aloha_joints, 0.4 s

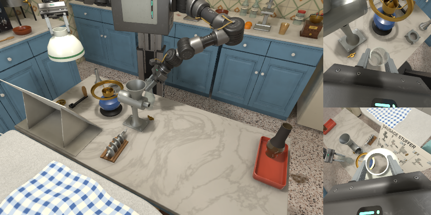R joints 111 51 -81 115 -71 3 -60, 570 -228 445, 51 41 -75, 63 -78 0, 57. L joints 81 49 -105 121 -30 -16 -98, 478 135 148, 27 -61 -75, -91 -41 1, 40. Torso joints 797. Camera 1358 401 778, -74 -16 -65, -22 98 1
[1.406, 0.847, -1.839, 2.114, -0.530, -0.271, -1.702, 0.36, 1.932, 0.896, -1.406, 2.004, -1.234, 0.056, -1.039, 0.52, 0.797]

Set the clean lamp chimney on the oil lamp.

[1.430, 0.852, -1.840, 2.132, -0.538, -0.272, -1.685, 0.29, 1.935, 0.897, -1.404, 2.007, -1.235, 0.058, -1.037, 0.44, 0.796]
